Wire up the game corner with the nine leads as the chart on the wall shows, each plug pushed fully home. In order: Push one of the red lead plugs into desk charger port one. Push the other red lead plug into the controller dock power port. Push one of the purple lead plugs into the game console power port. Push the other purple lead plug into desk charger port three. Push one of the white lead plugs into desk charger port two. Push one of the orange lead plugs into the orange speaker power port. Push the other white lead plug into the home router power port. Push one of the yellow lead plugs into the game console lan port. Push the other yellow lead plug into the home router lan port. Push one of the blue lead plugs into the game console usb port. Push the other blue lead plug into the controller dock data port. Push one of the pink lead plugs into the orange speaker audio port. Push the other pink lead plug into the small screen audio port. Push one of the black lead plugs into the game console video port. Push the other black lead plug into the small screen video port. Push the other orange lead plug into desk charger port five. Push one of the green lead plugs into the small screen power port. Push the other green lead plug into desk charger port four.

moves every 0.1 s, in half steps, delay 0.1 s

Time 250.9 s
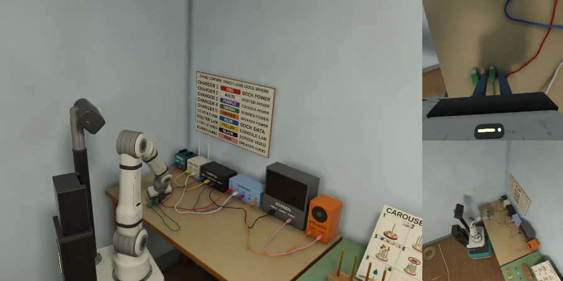C521 R436740649477590537585500552025e429623562

R500504500
R500504500500500500482
hold
hold
hold
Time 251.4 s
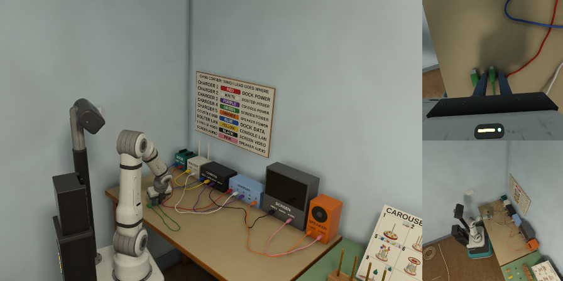C521 R436740649477590537585500553017e429623562

hold
hold
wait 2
R510474501500506500500
R520440498500510500500
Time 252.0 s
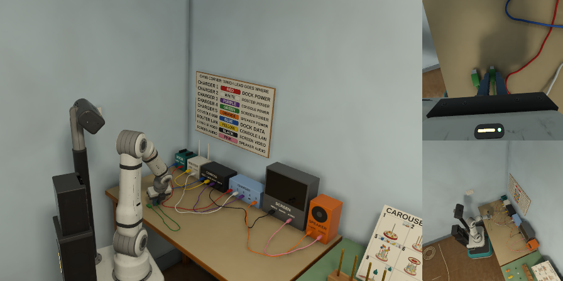C521 R436740649477590537585500552013e429623560

R525410495502514500500
R531400493500516500500
R541402491500520500500
R554408488500522500500
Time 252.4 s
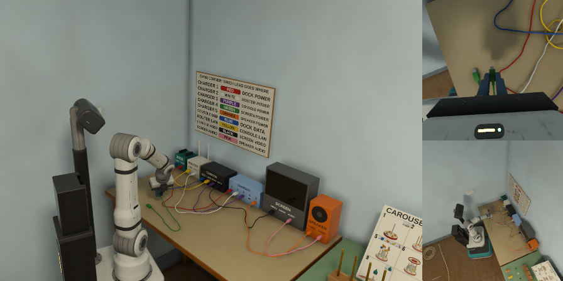C521 R442721648481590540590500543013e424622546

R573428482500526500500
R589450476498528500500
R602478473500530500500
R606496472500530498500
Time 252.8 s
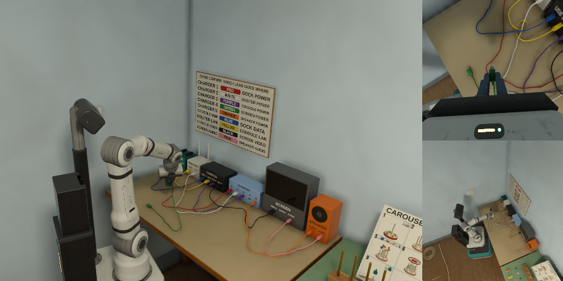C521 R458707644489590542597501524013e420623543

R608508470498528498500
R610510470498528498500
R610512470500528500500
R610512470500528500500
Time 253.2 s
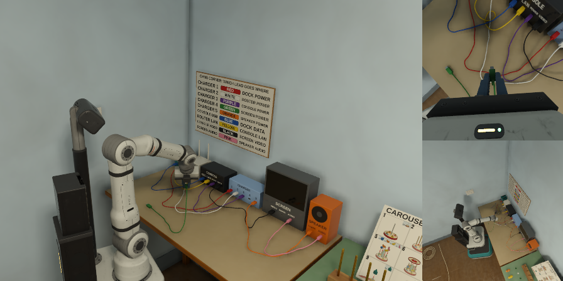C521 R481708637498590544600500504013e423622548

R610512470500528498500
R610510468498528498500
R608510468498528498500
R610512468500528498500
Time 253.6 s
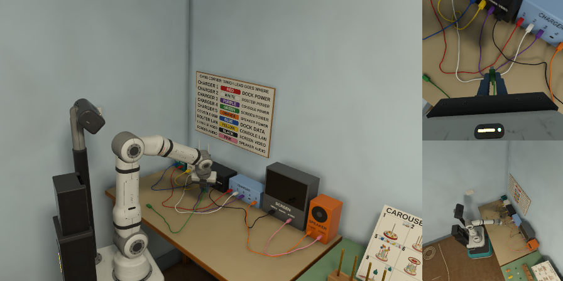C521 R504710631507590543599500484013e431622555

R610512468500530500500
R610510468500530500500
R610510470500528498500
R610512468500528498500
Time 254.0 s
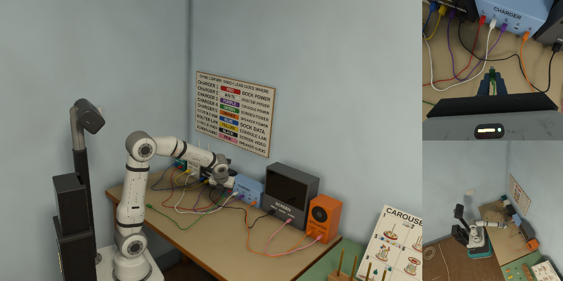C521 R527712624515590541593501464013e443624560

R610512468500528498500
R608510468500528500500
R608510468498528500500
R608512468498528498500
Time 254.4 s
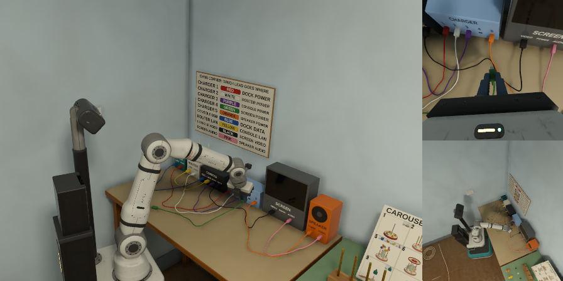C521 R550714617523590537584501446013e457628563

R604518472500526498500
R597524475500524498500
R584540484500518500500
R569552494500512498500
